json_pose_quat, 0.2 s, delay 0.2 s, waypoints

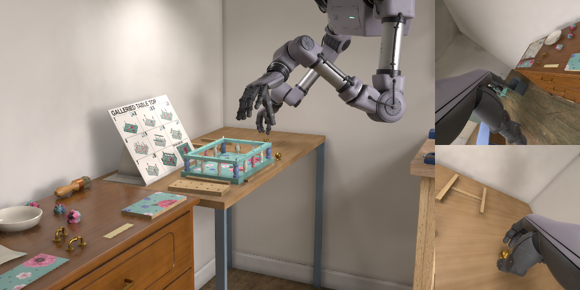R 150 -648 74, 0 1 -100, 29 -96 -1, 34, tips 15 22 125, 23 71 125, 5 71 125, -11 40 66, -27 38 59. L 466 288 316, 12 34 -93, -88 -40 -26, 96, tips 15 12 123, 26 -105 124, 5 -106 125, -16 -106 122, -40 -102 103. Base. Camera 910 1766 604, -21 -95 -23, -98 22 -1
{"right": {"position": [0.150, -0.648, 0.074], "rotation": [0.003, -0.989, -0.145, -0.002], "gripper": 0.034, "thumb": [0.015, 0.022, 0.125], "index": [0.023, 0.071, 0.125], "middle": [0.005, 0.071, 0.125], "ring": [-0.011, 0.040, 0.066], "little": [-0.027, 0.038, 0.059]}, "left": {"position": [0.466, 0.288, 0.316], "rotation": [0.177, -0.837, 0.517, 0.038], "gripper": 0.096, "thumb": [0.015, 0.012, 0.123], "index": [0.026, -0.105, 0.124], "middle": [0.005, -0.106, 0.125], "ring": [-0.016, -0.106, 0.122], "little": [-0.040, -0.102, 0.103]}, "base": [0.000, 0.000, 0.000]}

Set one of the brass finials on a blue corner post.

{"right": {"position": [0.134, -0.670, 0.059], "rotation": [-0.001, -1.000, -0.020, 0.001], "thumb": [0.015, 0.022, 0.124], "index": [0.022, 0.070, 0.125], "middle": [0.005, 0.070, 0.125], "little": [-0.027, 0.037, 0.059]}, "base": [0.000, 0.001, -0.001]}
